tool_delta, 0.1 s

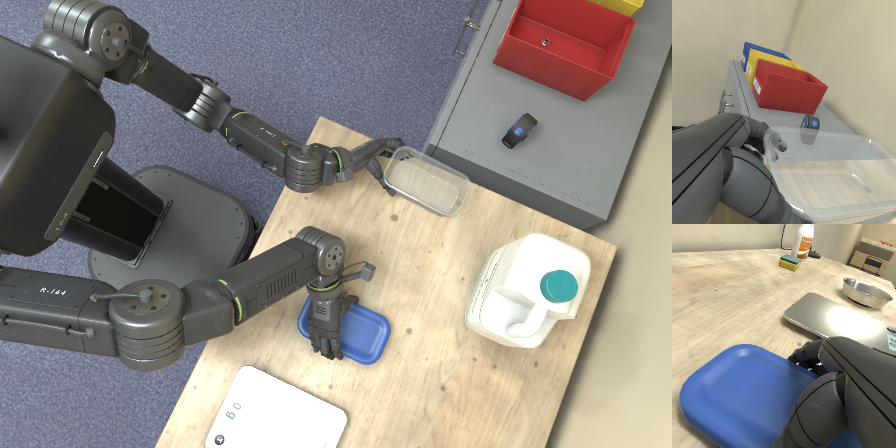R 27 1028 8, 39 91 -16, -31 -3 -95, 81, tips 13 -14 101, 18 94 101, 3 94 102, -10 92 101, -24 96 80. L 133 1010 309, 78 50 -37, -43 0 -90, 73, tips 12 7 104, 18 -79 105, 3 -78 105, -10 -72 102, -22 -71 93. Camera 1042, 1 98 20, 100 -1 0

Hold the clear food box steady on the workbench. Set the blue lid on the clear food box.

R500500501500500500499t499514504i500490503m500497501r499498501l500499500 L500500500500500500485t500481503i499514501m500506500r500500500l499497499
